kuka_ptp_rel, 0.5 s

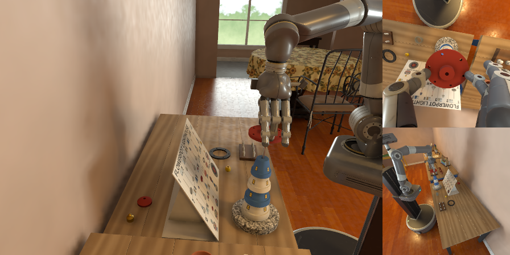R joints -18 5 39 98 -31 93 -95, 327 379 377, 1 1 -100, -57 82 0, 81, tips 0 -49 176, 30 94 177, 0 56 178, -30 106 171. Torso joints 645. Base. Camera 72 1185 759, 50 -75 -43, -83 -56 1

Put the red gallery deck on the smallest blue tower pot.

PTP_REL {A1 0.02, A2 -0.06, A3 -0.04, A4 1.32, A5 0.79, A6 -1.97, A7 0.82}
GRIP(65.7)
